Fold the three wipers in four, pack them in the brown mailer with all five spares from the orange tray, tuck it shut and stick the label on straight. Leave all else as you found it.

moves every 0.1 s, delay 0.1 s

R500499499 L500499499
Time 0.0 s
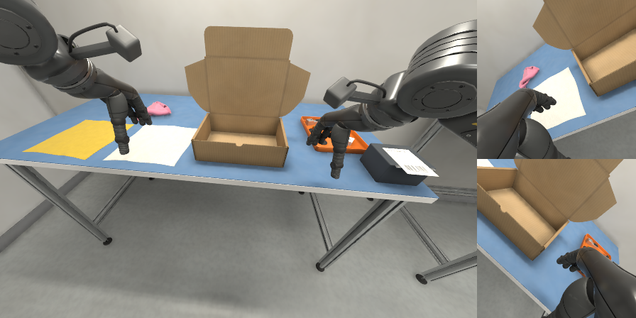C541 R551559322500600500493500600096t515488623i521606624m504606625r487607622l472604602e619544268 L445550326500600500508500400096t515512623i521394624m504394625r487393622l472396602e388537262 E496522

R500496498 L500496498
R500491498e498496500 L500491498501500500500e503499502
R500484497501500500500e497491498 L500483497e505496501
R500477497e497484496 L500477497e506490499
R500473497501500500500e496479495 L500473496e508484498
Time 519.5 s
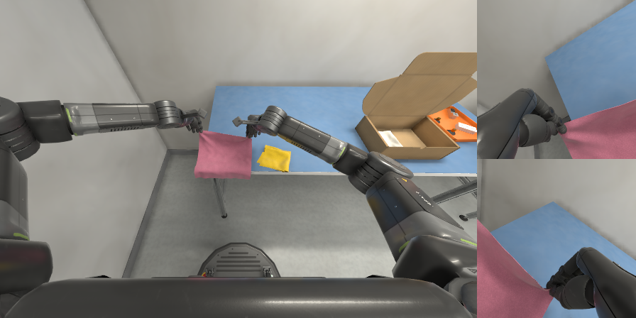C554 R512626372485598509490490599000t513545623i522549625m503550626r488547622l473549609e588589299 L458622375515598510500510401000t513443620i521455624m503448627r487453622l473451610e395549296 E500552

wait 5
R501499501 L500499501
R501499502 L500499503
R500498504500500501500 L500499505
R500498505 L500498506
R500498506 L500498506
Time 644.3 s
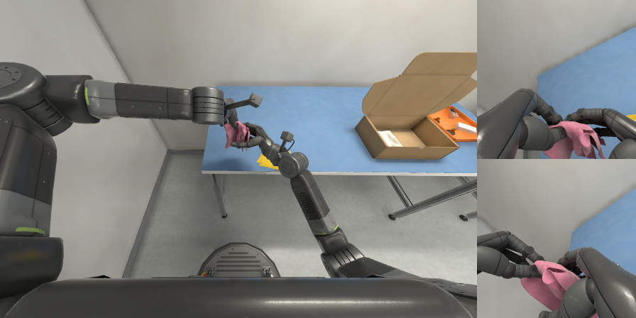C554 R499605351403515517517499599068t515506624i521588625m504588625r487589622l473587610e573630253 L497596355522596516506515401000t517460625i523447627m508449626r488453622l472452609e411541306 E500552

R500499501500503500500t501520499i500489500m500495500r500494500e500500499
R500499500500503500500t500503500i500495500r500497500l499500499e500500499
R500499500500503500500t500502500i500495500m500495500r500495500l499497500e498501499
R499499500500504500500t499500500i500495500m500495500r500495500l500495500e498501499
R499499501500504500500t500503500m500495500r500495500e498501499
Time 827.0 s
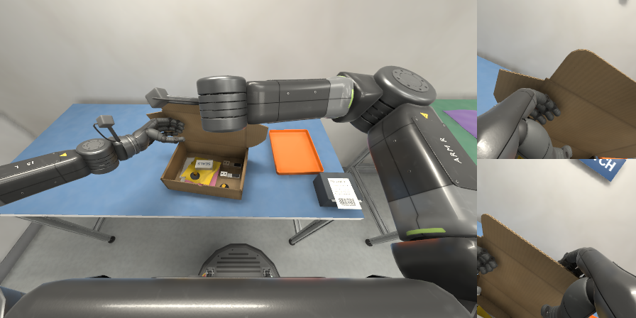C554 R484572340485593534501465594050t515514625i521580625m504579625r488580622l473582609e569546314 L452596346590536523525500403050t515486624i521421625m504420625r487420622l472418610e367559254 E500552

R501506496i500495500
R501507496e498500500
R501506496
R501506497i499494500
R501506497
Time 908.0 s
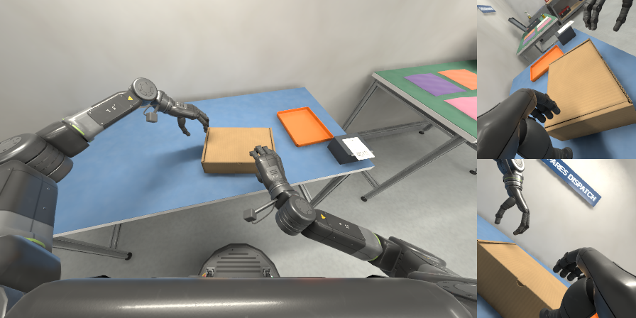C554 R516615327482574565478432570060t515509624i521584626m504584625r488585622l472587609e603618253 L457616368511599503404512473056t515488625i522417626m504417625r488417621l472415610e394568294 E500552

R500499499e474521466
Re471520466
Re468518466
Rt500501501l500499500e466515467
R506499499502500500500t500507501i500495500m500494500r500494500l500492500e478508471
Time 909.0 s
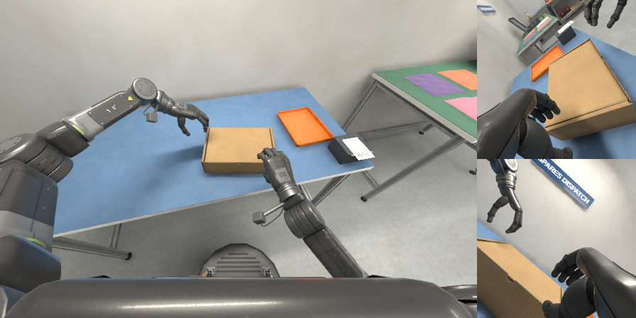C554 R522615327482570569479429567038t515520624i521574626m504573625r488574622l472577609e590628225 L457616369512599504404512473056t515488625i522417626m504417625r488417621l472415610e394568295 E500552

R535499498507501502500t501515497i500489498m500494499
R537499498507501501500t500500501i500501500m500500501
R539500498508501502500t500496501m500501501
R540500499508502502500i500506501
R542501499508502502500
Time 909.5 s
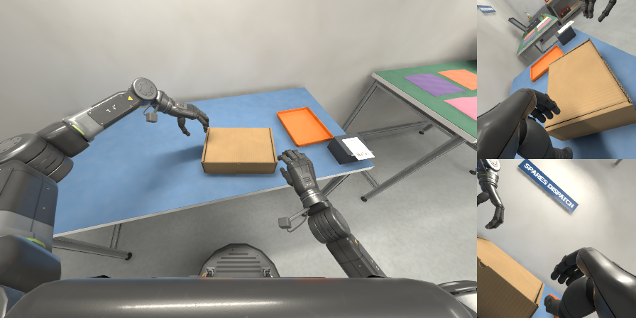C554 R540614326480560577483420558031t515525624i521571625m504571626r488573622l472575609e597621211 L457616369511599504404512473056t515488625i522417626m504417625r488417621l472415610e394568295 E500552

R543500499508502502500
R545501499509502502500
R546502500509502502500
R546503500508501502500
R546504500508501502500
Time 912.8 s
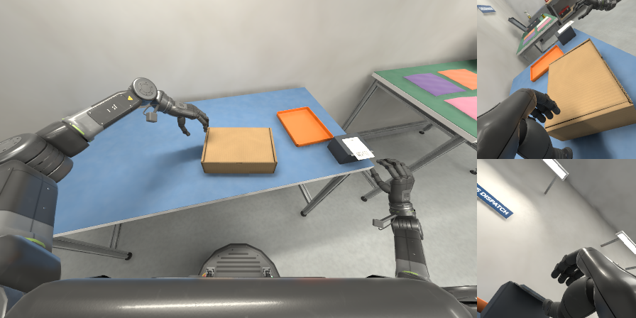C554 R633628334482513598497401512035t515522625i521572625m504572626r488573622l472575609e599623230 L457616369511599503404512473056t515488625i522417626m504417625r488417621l472415610e394568294 E500552

hold
R498502506503499501500t500503500i500497500m500498500r500497500l500497500
R497505513505499501500t500506499m500498499r500495500l500495500
R496507520506499501500t500503500i500498500m500497500r500498500l500497500
R495506523506499501500t500502500i500499500m500499500r500495500l500496500
R495503522505498501500t500506499i500496499m500498499
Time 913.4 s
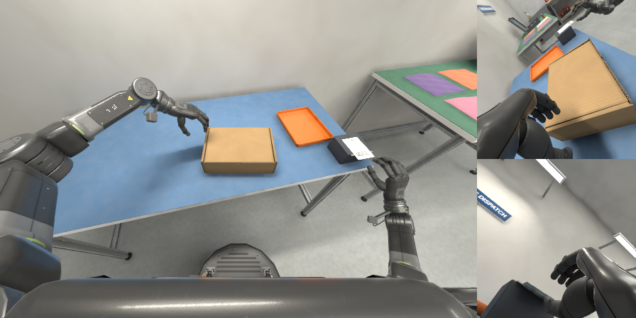C554 R632630338481507598499400507029t515526624i521569625m504570625r488570622l472571609e599623237 L457616369511599504404512473056t515488625i522417626m504417625r488417621l472415610e394568295 E500552

R495501520t500503500i500495500m500495500r500495500l500495500
R496499514501500500500t500503500l500497500
R497499509t500499500i500499500m500499500
R498499504500500500500t500505499i500498499m500500499
Rt500501500i500499500m500499500
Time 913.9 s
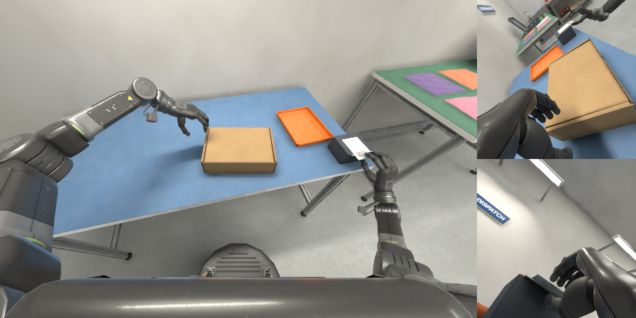C554 R630631346480502598500400502020t515530624i521565625m504565625r488564622l472566609e598621249 L457616368511599503404512473056t515488625i522417626m504417625r488417621l472415610e394568294 E500552

Rt500502500i500499500
Rt500506498i500496499m500497499r500495500l500495500
Rt500502500i500497500m500496500
Rt500501501i500497501m500496500r500494500l500495500
Rm500496501r500494500l500495500
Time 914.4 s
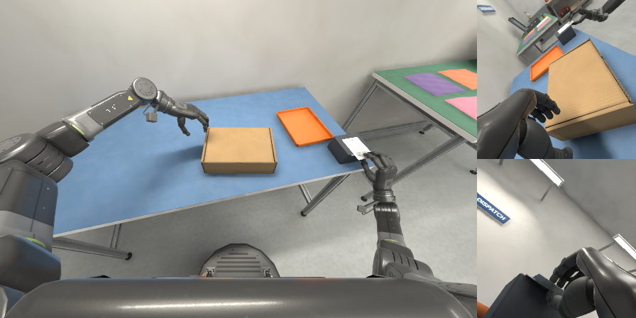C554 R630631347479502598500400502011t516535623i521561624m504562625r488560622l472562609e599621250 L457616369511599503404512473056t515488625i522417626m504417625r488417621l472415610e394568294 E500552

Rt500502501i500496500m500496500r500494500l500495500
Rt500504500i500494500m500495500r500494500l500495500
Rt500505500i500494500m500495500r500499499l500495500
Rt500505500i500494500m500495500
Rt500504500i500497500m500499500
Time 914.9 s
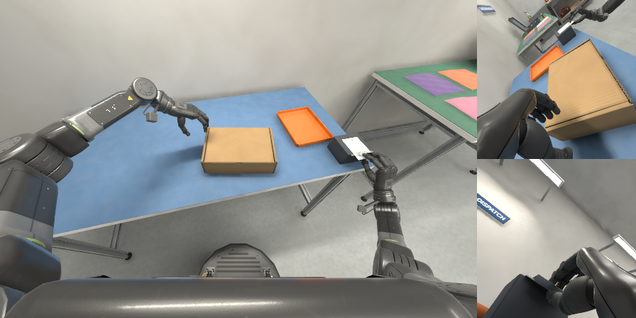C554 R630631347480502598499400502002t515538624i521555626m504555626r487555622l472554609e599621250 L457616369511599503404512473056t515488625i522417626m504417625r488417621l472415610e394568294 E500552

Rt500505500i500499499
Rt500505498i500495498m500497499l500496500
Rt501510496i499491497m500495498r500499500
Rt501514493i499488495m501493497r500498499
Rm501494497
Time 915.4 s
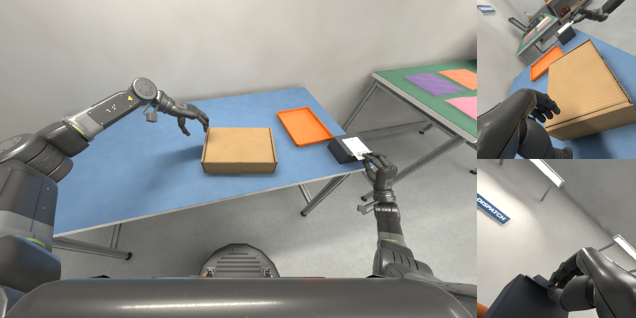C554 R630631347480502598500400502000t516542624i521554626m504554626r487555621l472550609e599621250 L457616369511599503404512473056t515488625i522417626m504417625r488417621l472415610e394568294 E500552

Rm501494497r501498499
Ri499489496
hold
Rr500499500
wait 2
R499499499
R500497498
R500495497
R500494495
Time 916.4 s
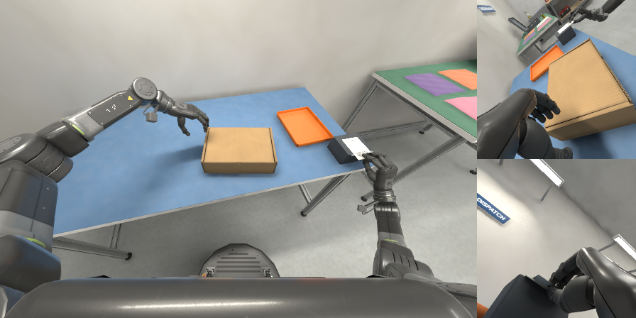C554 R630631347480502598500400502000t516542623i522553626m505553625r488554621l472549609e599621249 L457616369511599503404512473056t515488625i522417626m504417625r488417621l472415610e394568294 E500552

R500493494
R501492493
R501492494
R501493496
R500494497t502514495r500499500
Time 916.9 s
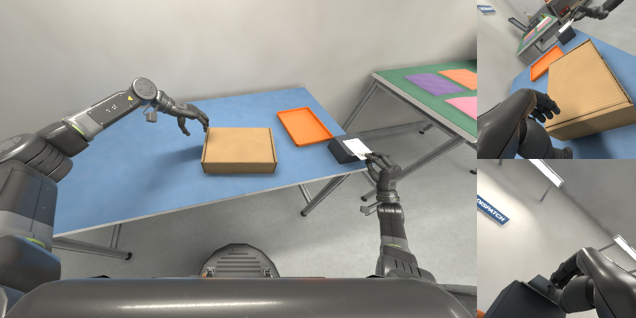C554 R631628345479502598500400502000t516542623i522552626m505553625r488553621l472549609e599622246 L457616368511599504404512473056t515488625i522417626m504417625r488417621l472415610e394568294 E500552

R500493496
R500493496
R500493495
R501494495
R501494495
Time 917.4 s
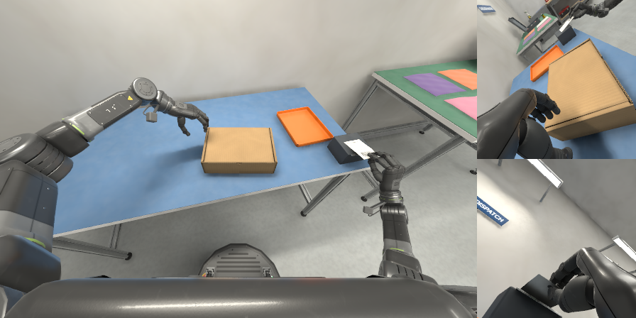C554 R631626344480502598500400502000t516542623i522552626m505553625r488553621l472549609e599622243 L457616369511599503404512473056t515488625i522417626m504417625r488417621l472415610e394568294 E500552

R500494496
hold
hold
R500499499
hold
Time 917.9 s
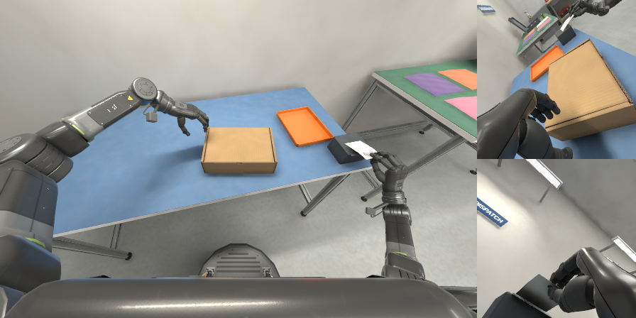C554 R631624342479502598500400502000t516542623i522552626m505553625r488552621l472549609e599623240 L457616369511599503404512473056t515488625i522417626m504417625r488417621l472415610e394568294 E500552

hold
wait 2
Re508495497
Re515490493
Re519487492
Re518488494
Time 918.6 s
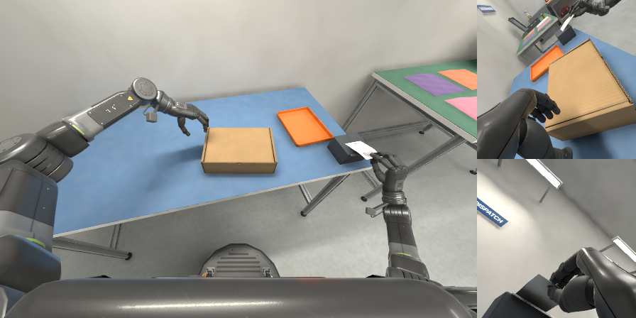C554 R631624342479502598499400502000t516542623i522552626m505553625r488552621l472549609e602621239 L457616369511599504404512473056t515488625i522417626m504417625r488417621l472415610e394568294 E500552

Re518487495
Re518487496
Re518486498
Re517486499
Re517485501
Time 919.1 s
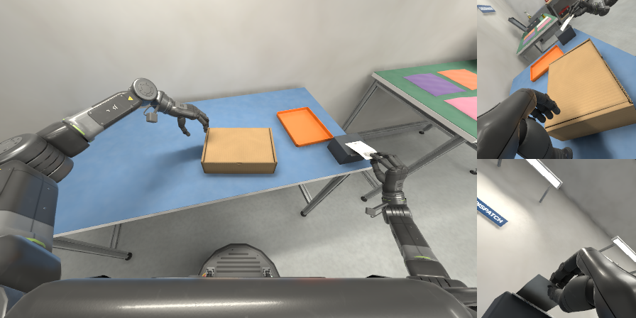C554 R631624342479502598500400502000t516542623i522552626m505553625r488552621l472549609e610615237 L457616369511599503404512473056t515488625i522417626m504417625r488417621l472415610e394569294 E500552

Re516485502
R499499500t503514495i498489496r500499500e515484504
Re514484505
Re513484506
Re513484506
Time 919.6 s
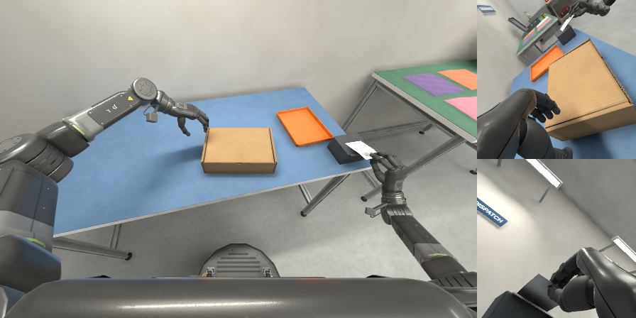C554 R631624343480502598500400502000t516542624i521553626m505553625r488552621l472549609e618607238 L457616369511599503404512473056t515488625i522417626m504417625r488417621l472415610e394568294 E500552

Re512484507
Re511485508
R499498499e509485509
Re508486510
R500495498
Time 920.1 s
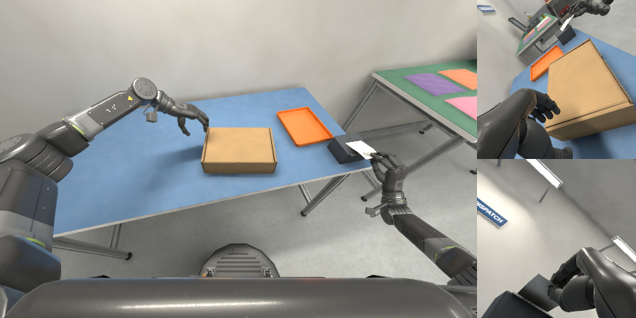C554 R631624342479502598500400502000t516542624i521553626m505553625r488552621l472549609e623599242 L457616369511599503404512473056t515488625i522417626m504417625r488417621l472415610e394568294 E500552

R500485497
R499475495
R497469494
R494469494
R492472496e513472491
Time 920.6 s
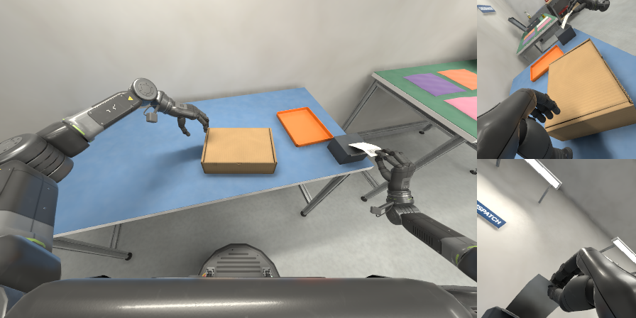C554 R631617341480502598500400502000t516542624i521553626m505553625r488552621l472549609e629591239 L457616369511599503404512473056t515488625i522417626m504417625r488417621l472415610e394569294 E500552

R487475497e511474494
R480479497500500500500e509477495
R471481498499501500500
R462482498498502500500
R454483499498502500500
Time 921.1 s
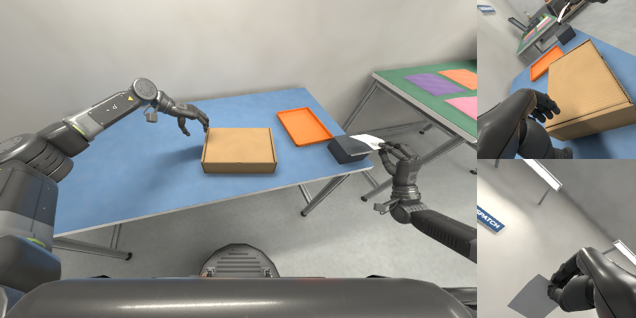C554 R625606340480503598500400503000t516542624i521553626m505553625r488552621l472549609e634579236 L457616369511599503404512473056t515488625i522417626m504417625r488417621l472415610e394569294 E500552

R448486500498502499500
R446489500498502499500
R448493500498502499500
R450495501498502500500
R451497503498502500500
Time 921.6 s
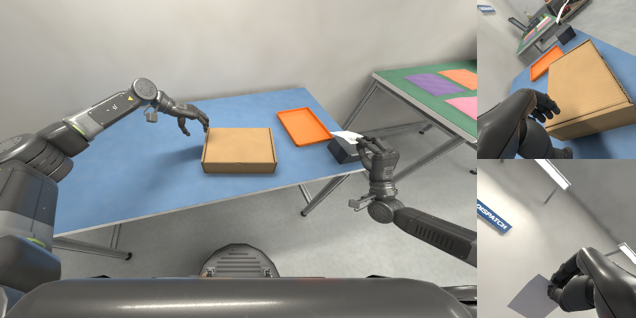C554 R602600340484507599499400507000t516542624i521553626m505553625r488552621l472549609e635577235 L457616369511599503404512473056t515488625i522417626m504417625r488417621l472415610e394568294 E500552

R449497504497502500500e489528504
R448497504497502500500e486532506
R448497505497502499500e482535507
R448498505497503499500e477540508
R448497506
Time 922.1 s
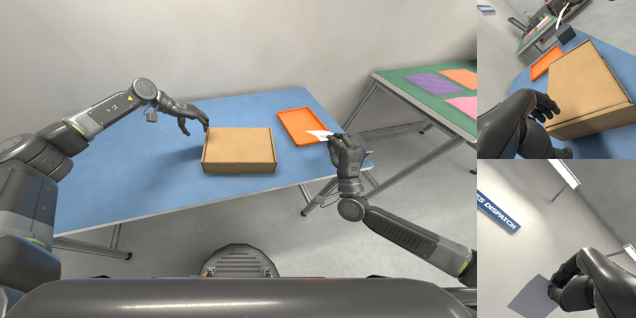C554 R575599342489512599500401512000t516542624i521553626m505553625r488552621l472549609e629591236 L457616369511599503404512473056t515488625i522417626m504417625r488417621l472415610e394568294 E500552

R448498506498502500500
R450498506498502500500
R450498506497502500500
R451498505498502499500e463532516
R452498504498502499500e462528517
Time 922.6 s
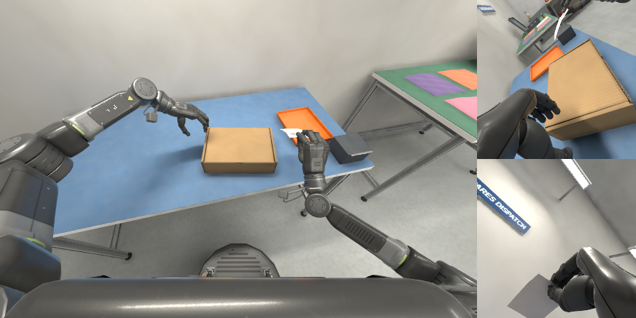C554 R551599345494516599500401516000t516542624i521553626m505553625r488552621l472549609e613612242 L457616369511599503404512473056t515488625i522417626m504417625r488417621l472415610e394568294 E500552

R454499504
R455500504498501500500
R457501503498501500500
R459501502498501500500
R462502502499501500500
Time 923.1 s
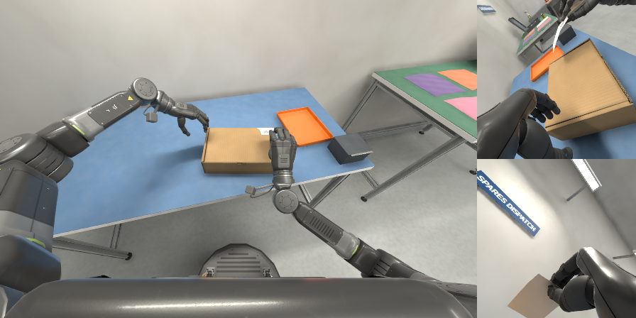C554 R528599347497519598500402519000t516542624i521553626m505553625r488552621l472549609e593625249 L457616369511599503404512473056t515488625i522417626m504417625r488417621l472415610e394568294 E500552

R463502502499501500500
R466502502499501500500e468508511
R468502501e472505510
R472503501499501500500e476503510
R474503501e479501511
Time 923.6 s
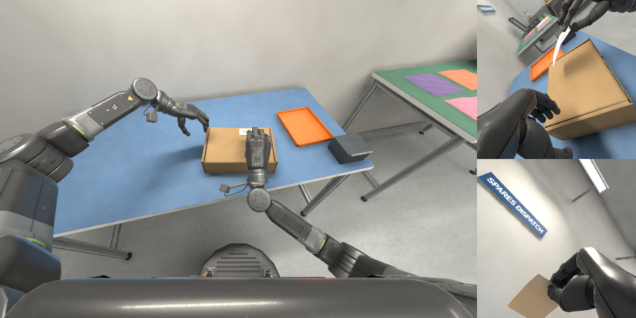C554 R510600349499521598500402521000t516542624i521553626m505553625r488552621l472549609e576630254 L457616369511599503404512473056t515488625i522417626m504417625r488417621l472415610e394568294 E500552

R480502500e484500510
R490500500
R497499499
hold
hold
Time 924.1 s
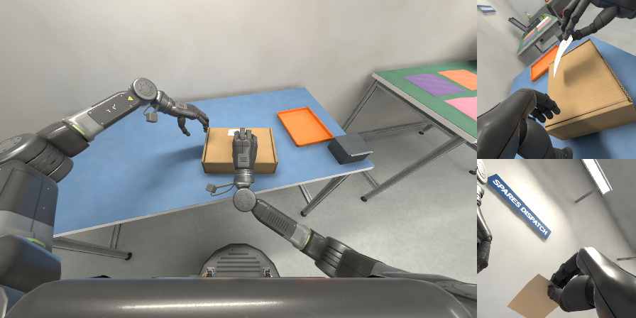C554 R501602349500522598500402522000t516542624i521553626m505553625r488552621l472549609e570630257 L457616369512599503404512473056t515488625i522417626m504417625r488417621l472415610e395568294 E500552

hold
hold
R502499499
R503499499
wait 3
R502502500 L507498500500502501500t500496500i499504500m500504500r500505500l500503500
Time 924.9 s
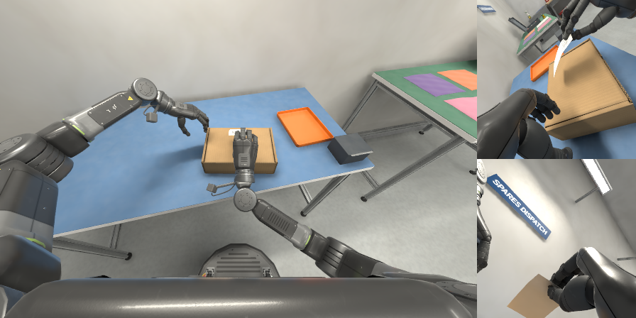C554 R502602349500522598500402522000t516542624i521553626m505553625r488552621l472549609e570630257 L457616369511599503404512473056t515488625i522417626m504417625r488417621l472415610e394569294 E500552

R502505502 L514498501499504502500t500495500m500505500l500504500
R502508504500500499500 L521497502499505503500i500504500m500505500r500505500
R502509506 L523497503499506504500t500500499i500501500m501500500r500503500l500504500
R502509506500499499500 L524496503500506504500t501491499i500506499m500502500
R501510506t502513495m499496498r500499500 L525497503500507504500t500499500i500503499m500502500l500501500
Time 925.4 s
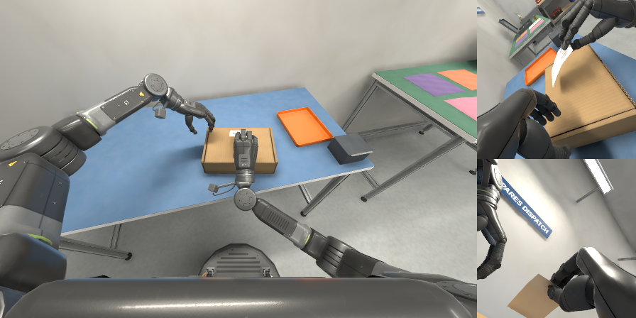C554 R502605351500522598499402522000t516542624i521553626m505553625r488552621l472549609e570630258 L465615370507600501402508480047t515484624i521422626m504422625r488423621l473421610e400568299 E500552

R501510505 L525496503500507504500t500494500i500505500r500501500l500501500
R501509505 L525497503499507504500t500502500i500499500
R502508505500499499500 L522497502499506504500i500499500m500501500
R501506504t503513495m501497499r500499500 L517497501500504503500
R501504502 L510498500500502502500
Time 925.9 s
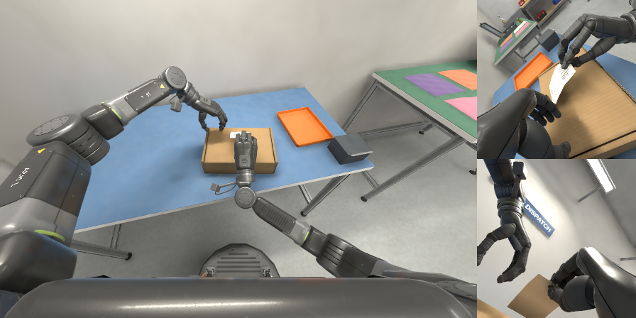C554 R502610354499522598498402522000t515542624i521553626m503553625r488551621l472549609e570629259 L476614371501600499400501491041t515481624i521425625m504424625r488424621l473422610e412565306 E500552

L504499499500501501500
hold
hold
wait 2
R500500499500502501500 L502498500
R499502500 L503498500501500500500
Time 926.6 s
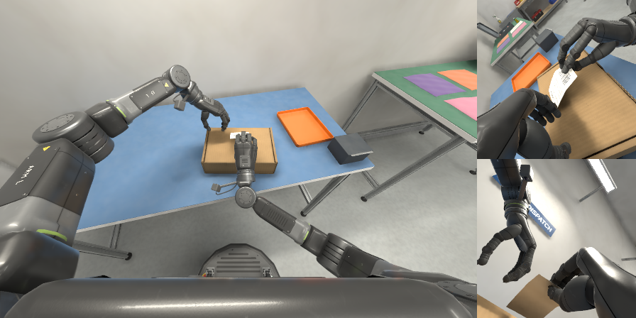C554 R502611355499522598497402522000t516542624i521552626m504553626r488550621l472549609e571629259 L477614372500600499400500493042t515481624i521425625m504425625r488424621l473422610e414565307 E500552

R499504500500502501500 L505498500
R500504500 L506499499
R500504499 L509499499
R501504498499500501500 L510499499
R501505497497500501500t502512495m500495498r500499500 L513499499
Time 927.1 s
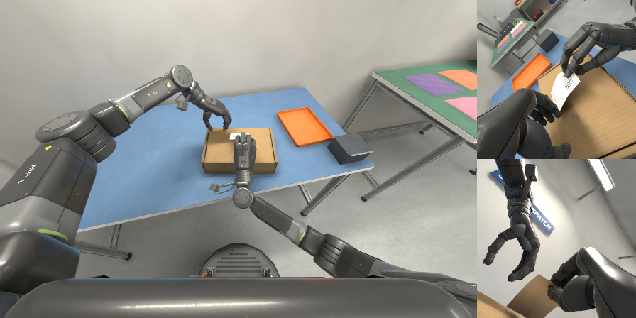C554 R502613355501522598499402522000t516542624i521552626m504553626r488550621l472549609e569629259 L479614372500600500400500493042t515482624i521425625m504425625r488424621l473422610e416565308 E500552

R501505496495500500500 L515499499
R500505495494500500500 L517499499
R500506495493500500500 L518499499
R500506495492500500500 L520500499
R501506496491500500500 L522501499
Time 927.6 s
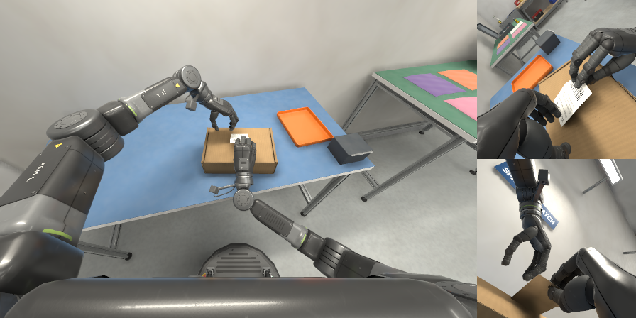C554 R502616353501530595500405530000t515542624i521552626m504553625r488549621l472549609e568630256 L487614372500600500400500493042t515482624i521425625m504425625r488424621l473422610e420565309 E500552

R501506496491500500500 L522503499
R501506497491500500500 L521505499
R500505497492500500500e499501498 L519507499
R500503497494500500500 L515506499
R500502498496500500500 L509504499
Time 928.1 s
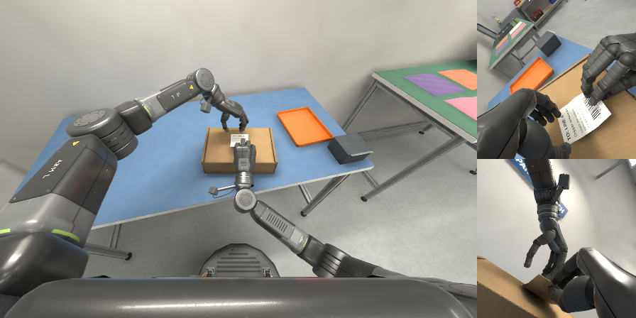C554 R502620352501543590499410543000t515542624i521552626m504553625r488549621l472549609e567632253 L496616372500600500400500493042t515482624i521425625m504425625r488424621l473422610e428566311 E500552

hold
hold
hold
hold
L501499499
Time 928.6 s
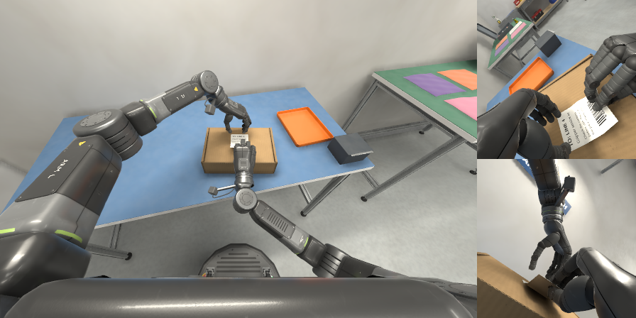C554 R502621352501547588499412547000t515542624i521552626m504553625r488549621l472549609e567632253 L499618372500600500400500493042t515482624i521425625m504425625r488424621l473422610e429566312 E500552

hold
R500498500
hold
hold
R500499499
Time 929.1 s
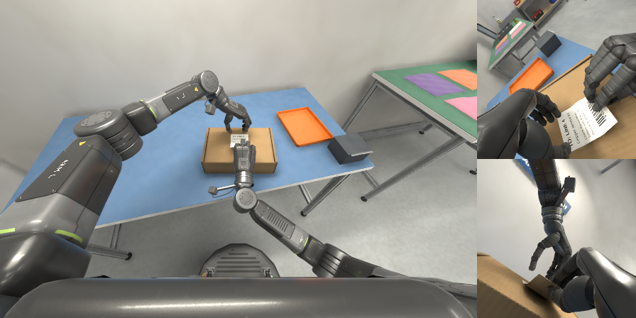C554 R502621352501547588499412547000t515542624i521552626m504553625r488549621l472549609e567632253 L499618372500600500400500493042t515482624i521425625m504425625r488424621l473422610e429566312 E500552

hold
L501500499
L502502498
L503503498
L504504498500500499500
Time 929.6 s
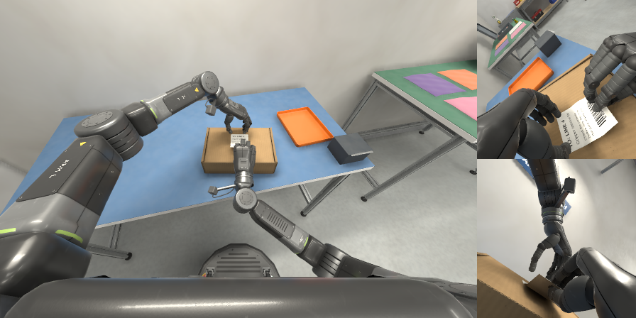C554 R502621352501547588499412547000t515542624i521552626m504553625r488549621l472549609e567632253 L499619372500600500400500493042t515482624i521425625m504425625r488424621l473422610e430566312 E500552

L504504498
L503504498
L502504499
L502505499
L502505499
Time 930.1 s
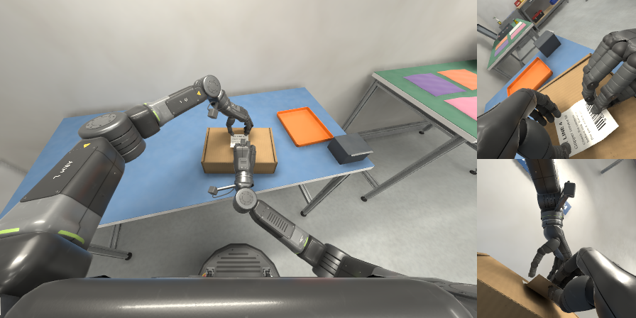C554 R502621352501547588499412547000t515542624i521552626m504553625r488549621l472549609e567632253 L501621372501600500400501493042t515482624i521425625m504425625r488424621l473422610e430568311 E500552

L502505498
L501505498
L501506499
L500505500
L500505499
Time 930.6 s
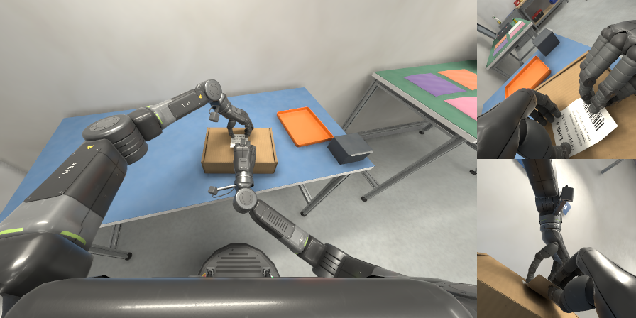C554 R502621352501547588499412547000t515542624i521552626m504553625r488549621l472549609e567632253 L502625371501600500400501493042t515482624i521425625m504425625r488424621l473422610e431570311 E500552

L500505499
L500499499
hold
hold
hold
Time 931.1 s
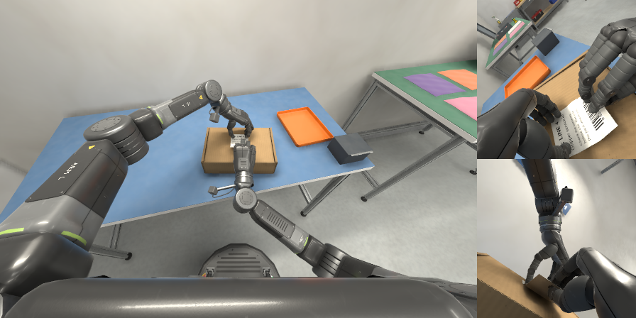C554 R502621352501547588499412547000t515542624i521552626m504553626r488549621l472549609e567632253 L502625372501600500400501493042t515482624i521425625m504425625r488424621l473422610e432570311 E500552

hold
hold
Lt499500501m500499501
Rt501509497i500492497m500497499 L500500499
R500498500t500503499i500497499m500499499 L500501499
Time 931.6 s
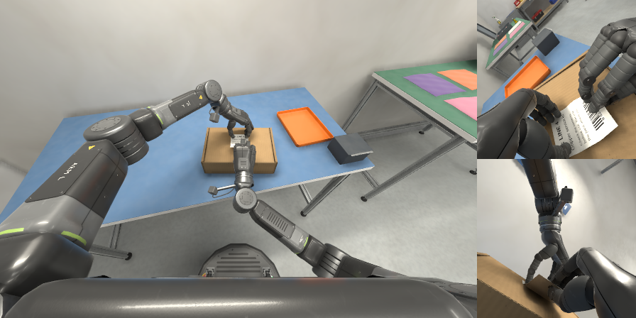C554 R502621352501547588499412547000t515542624i521552626m504553626r488549621l472549609e567632253 L502625372501600500400501493042t515482624i521425625m504425625r488424621l473422610e432570311 E500552

R500497500t500499500i500501500m500501500r500501500l500501500
R500496501t500499500i499502500r500502500l500502500
R500496501t500501500i499500500r500501500l500501500
R500496500t500499500i500501500m500501500r500501500l500501500
R500496497t500496500i500503500m500504500r500504500l500504500
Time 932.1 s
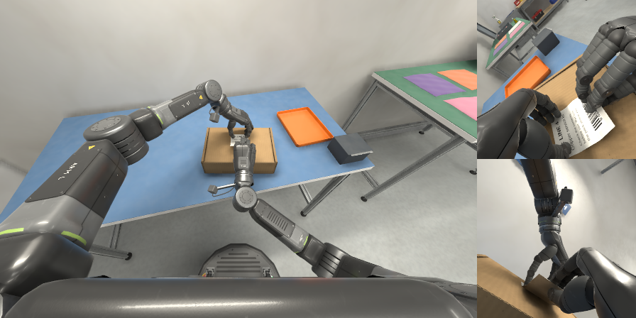C554 R502620352501547588499412547000t515540624i520554626m503554626r488550621l473551609e567631254 L502625372501600500400501493041t515481625i521425625m504425626r488424621l473422610e432570311 E500552

R501497494t500488500i500510500m500510500r500508499l499513501
R500498490t500487500i500509500r500509500l499511500 Lm500498500
R500498484t500490499m500505500r500510501l500506500 Lt499501499
R500497479t499495499l501505500 Lt498501499
R501496474
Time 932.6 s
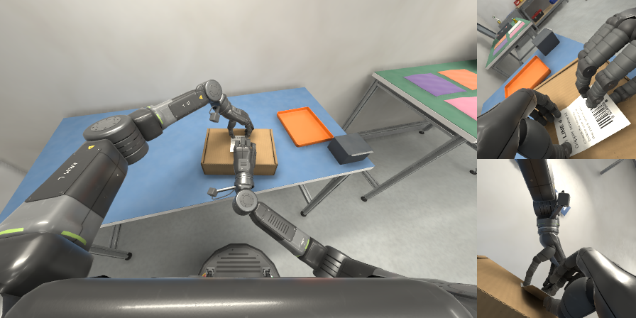C554 R502619349501547588500412547022t516526625i520563626m503563626r488560621l472562609e567632251 L502625371501600500400501493042t517482625i521425625m504424625r488424621l473422610e432570311 E500552

R502496471t499499499i501502499m501502499r500503500l500505500 L500501499500500500500t497501500
R506496467m501502500 Lm500501500
R511496466t499498500i500504500m500504500r500504500l500504500 L500501499t500500501
R516496465 Lt501497500i500501500
R518496465t500497500i500504500m500504500r500504500l500504500 Lt502492499i500504500m500502500
